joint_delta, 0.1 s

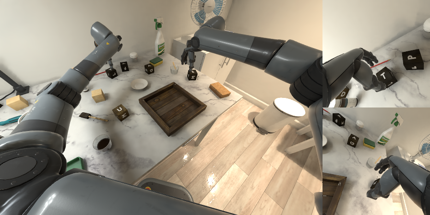R joints 97 38 -84 70 89 -53 27, 735 -3 124, -2 0 -100, 88 48 -1, 68, tips 17 5 124, 27 89 124, 6 89 125, -13 40 67. L joints 58 54 -34 62 32 -90 69, 704 505 89, 0 1 -100, -46 -89 0, 67, tips 17 -5 124, 27 -89 125, 6 -89 124, -13 -40 67. Torso joints 441. Base. Head 13 50. Camera 126 17 441, 63 14 -76, 22 -98 0

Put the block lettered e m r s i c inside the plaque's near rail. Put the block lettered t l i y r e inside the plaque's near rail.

R499437490347503492488501t500501500i500500500m500500500r500500500 L501500500499500500499499t500501500i500500500m500500500r500501500 B500500500
